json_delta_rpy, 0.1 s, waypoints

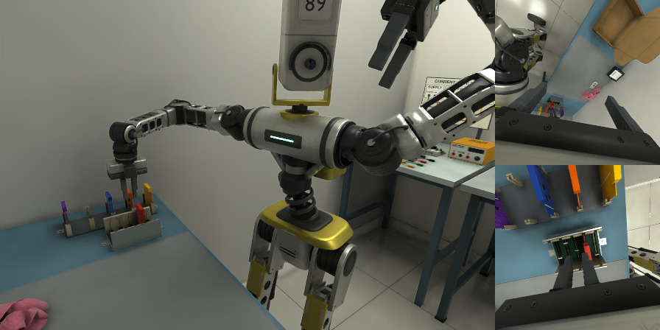R 338 -431 143, -1 -6 -100, -98 19 0, 18. L 213 266 547, 31 -23 -92, 94 19 27, 110. Base. Camera 720 447 561, -69 -64 -33, -69 73 1

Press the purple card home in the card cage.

{"right": {"position": {"x": 30.6, "y": -35.3, "z": 2.9}, "rotation": {"roll": -5.4, "pitch": 1.0, "yaw": 0.0}, "grip": 0.34}, "left": {"position": {"x": 0.6, "y": -0.9, "z": 0.0}}, "base": {"forward": -0.1, "left": 0.0, "turn_left": 0.0}}
